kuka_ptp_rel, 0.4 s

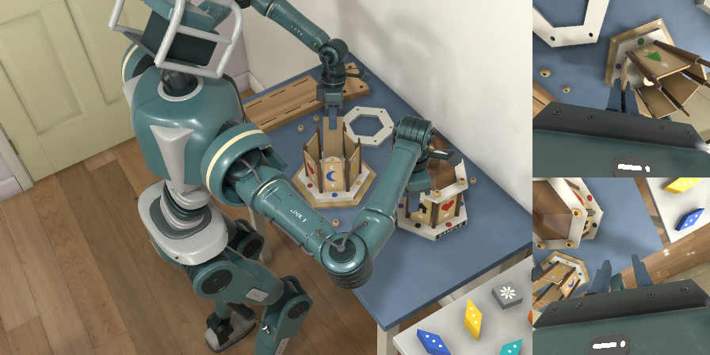R joints 108 89 -94 118 -83 102 -126, 340 -411 242, 0 0 -100, -42 -91 0, 36. L joints 104 13 -119 90 -58 60 28, 419 -6 122, -21 -19 -96, -53 -80 27, 4. Torso joints 405. Base. Camera -323 -1111 1413, 28 61 -74, 84 -53 -12

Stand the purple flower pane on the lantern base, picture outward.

R: PTP_REL {A1 -0.06, A2 -0.03, A3 -0.05, A4 -0.07, A5 -0.04, A6 -0.08, A7 -0.05}
L: PTP_REL {A1 5.99, A2 -7.16, A3 -4.13, A4 4.69, A5 -5.12, A6 -3.45, A7 11.58}
L: GRIP(0.0)
